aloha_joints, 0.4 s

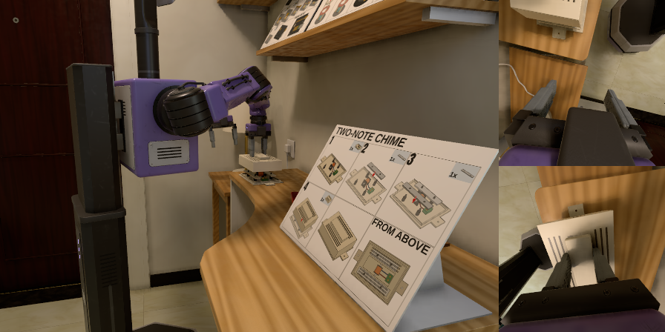R joints 109 -20 58 46 103 92 -48, 524 144 103, 0 0 -100, 98 -21 0, 41. L joints 115 76 67 106 -45 -99 -44, 478 347 121, 4 -19 -98, -97 22 -8, 94. Torso joints 680. Base. Camera -242 -1010 334, 52 83 -20, 85 -53 1
[2.002, 1.328, 1.175, 1.854, -0.793, -1.731, -0.770, 1.00, 1.900, -0.356, 1.017, 0.805, 1.790, 1.611, -0.846, 0.44, 0.680, 0.000, 0.000, 0.000]

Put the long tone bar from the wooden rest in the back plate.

[2.004, 1.327, 1.174, 1.852, -0.793, -1.736, -0.767, 1.00, 1.884, -0.362, 1.012, 0.795, 1.785, 1.597, -0.842, 0.34, 0.680, 0.000, 0.000, 0.001]
